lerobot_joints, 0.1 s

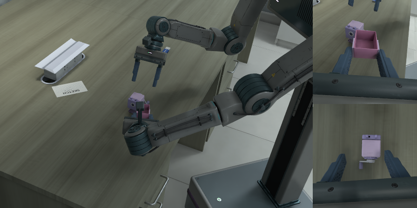R joints 6 9 105 33 -88 -44, 548 -213 130, 34 40 -85, 77 -63 1, 70. L joints 45 -7 26 59 -99 65, 620 -33 115, -40 -85 -34, -91 42 0, 45. Torso joints 851. Camera 1055 957 1013, -35 -71 -61, -93 37 10
{"right_j1.pos": 6.0, "right_j2.pos": 9.4, "right_j3.pos": 104.9, "right_j4.pos": 32.8, "right_j5.pos": -88.1, "right_j6.pos": -44.5, "right_grip.pos": 64, "left_j1.pos": 44.8, "left_j2.pos": -7.3, "left_j3.pos": 25.6, "left_j4.pos": 59.2, "left_j5.pos": -99.4, "left_j6.pos": 65.4, "left_grip.pos": 41, "t1.pos": 851.2}

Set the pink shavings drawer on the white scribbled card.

{"right_j1.pos": 11.2, "right_j2.pos": 5.2, "right_j3.pos": 105.8, "right_j4.pos": 34.0, "right_j5.pos": -96.8, "right_j6.pos": -50.2, "right_grip.pos": 64, "left_j1.pos": 42.1, "left_j2.pos": -9.2, "left_j3.pos": 30.3, "left_j4.pos": 58.4, "left_j5.pos": -99.2, "left_j6.pos": 67.9, "left_grip.pos": 33, "t1.pos": 851.1}
